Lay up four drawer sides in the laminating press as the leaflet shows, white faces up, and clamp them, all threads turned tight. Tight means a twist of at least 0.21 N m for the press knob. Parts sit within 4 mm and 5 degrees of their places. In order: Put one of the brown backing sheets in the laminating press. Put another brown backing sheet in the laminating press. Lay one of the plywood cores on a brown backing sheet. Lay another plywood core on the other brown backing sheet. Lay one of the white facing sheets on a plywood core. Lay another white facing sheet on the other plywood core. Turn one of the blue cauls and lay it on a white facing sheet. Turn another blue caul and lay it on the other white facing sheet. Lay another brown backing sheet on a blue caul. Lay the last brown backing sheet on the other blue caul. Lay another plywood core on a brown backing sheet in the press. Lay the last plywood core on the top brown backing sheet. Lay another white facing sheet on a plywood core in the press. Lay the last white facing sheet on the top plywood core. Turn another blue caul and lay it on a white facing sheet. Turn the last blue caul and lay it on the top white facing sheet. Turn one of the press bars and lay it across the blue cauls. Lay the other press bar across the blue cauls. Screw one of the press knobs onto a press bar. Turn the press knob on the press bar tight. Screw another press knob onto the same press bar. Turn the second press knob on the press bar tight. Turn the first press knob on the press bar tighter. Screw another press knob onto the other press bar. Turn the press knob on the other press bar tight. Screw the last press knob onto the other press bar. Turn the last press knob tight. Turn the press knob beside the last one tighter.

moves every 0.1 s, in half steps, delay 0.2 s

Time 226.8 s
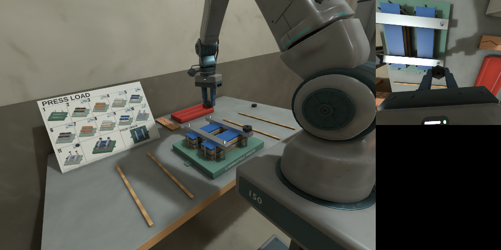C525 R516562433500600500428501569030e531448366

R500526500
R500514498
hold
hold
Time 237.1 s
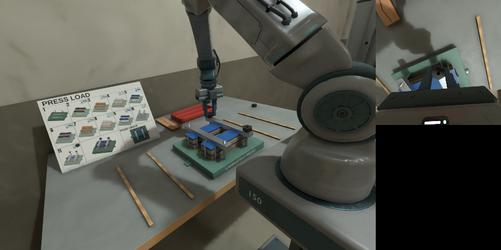C525 R516574433500600500598500521030e509460365

R501498504500614498500
R503498503500614498500e457534489
R503498503500614498500
R503498503500614498500
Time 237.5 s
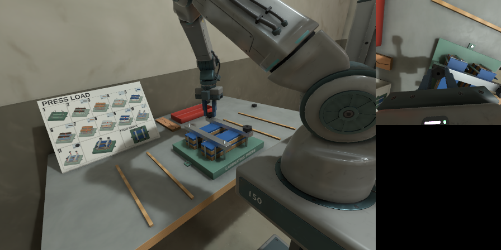C525 R516574433500600500582500443030e502465362

R503498503500614498500
R503498503500616498500e463540491
R503498503500616498500
R503498503500614498500
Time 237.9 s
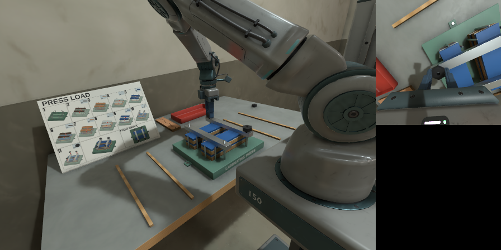C525 R516574433500600500515500401030e494471360

R504498501500614498500e470538494
R504498501498614498500
R504496501498614500500e473540498
R502496502500614500500
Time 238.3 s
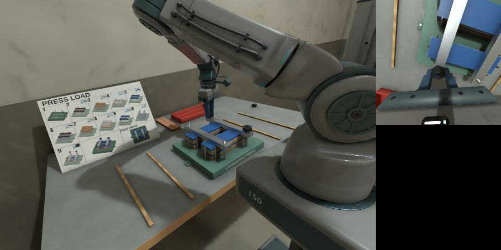C525 R516574433500600500438500421030e487479358

R502496502500586498500
R502496502500542500500
hold
hold
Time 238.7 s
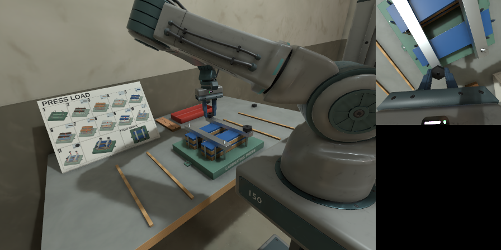C525 R516574433500600500403500477030e482486357

R502496502500500500513
hold
hold
hold
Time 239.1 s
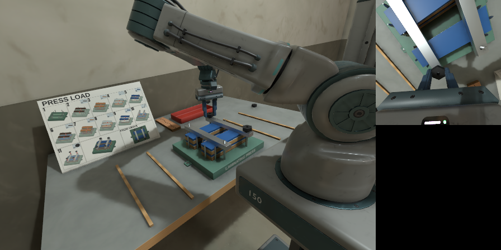C525 R516574433500600501402500480043e482486357

R500502498498490500500
R502502498498450500500
R502500500500410500500e515476503
R502498500500390500500
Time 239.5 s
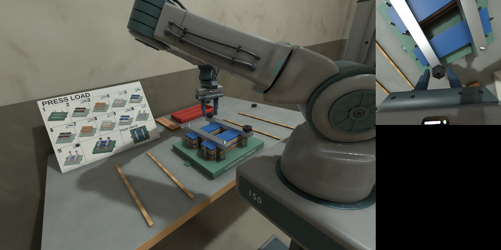C525 R516574433500600500404500474043e483486358

R500500500500388500500
R500500500500388500500
R500500500500388500500e526466505
R500498498500388500500
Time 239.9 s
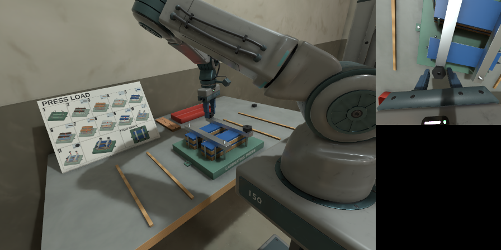C525 R516574433500600500449500414043e487480359

R500500500500386500500
R500500500500386502500e533468509
R500500500500388502500
R500498500500388500500
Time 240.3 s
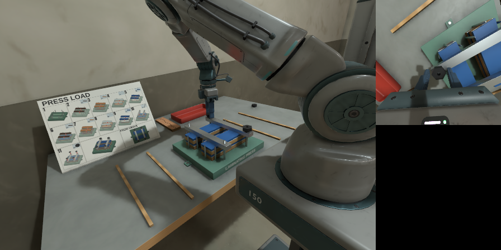C525 R516574433500600500527500404043e493473360

R500498500500388500500
R500500500500388500500
R500500498500388500500
R500500498500386500500
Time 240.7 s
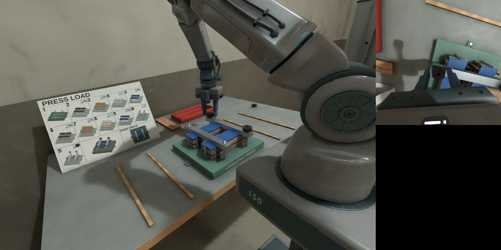C525 R516574433500600500588500452043e500466362

R500498500500386500500e535478513
R500498500500388500500
R500500500500388500500
R500500500500388500500
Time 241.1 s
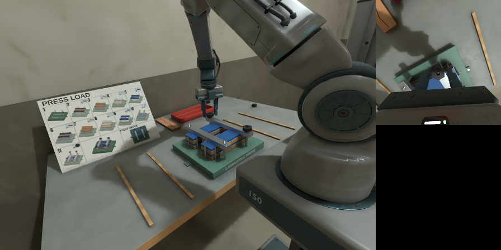C525 R516573433500600500595500531043e508460365

R502500500498388500500
R500498500498388500500
R500500498500388502500
R500500500500386502500e535488511
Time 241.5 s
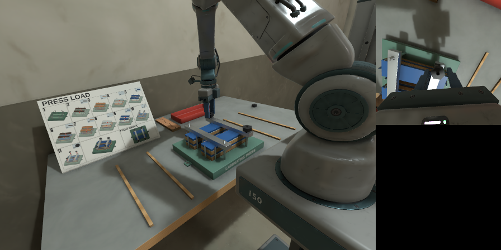C525 R516574433500600500544500590043e516457368

R500500500500386500500
R498500500500388500500
R500500500500398502500
R502500500500436502500
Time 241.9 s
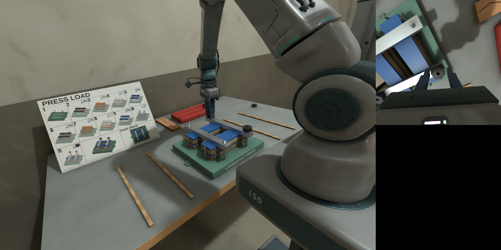C525 R516574433500600500465500594043e524454370

hold
hold
hold
R502498500500500500473
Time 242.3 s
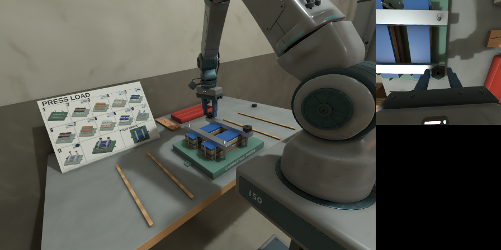C525 R516574433500600500433500574043e529453372

hold
hold
hold
R500500500500512500500
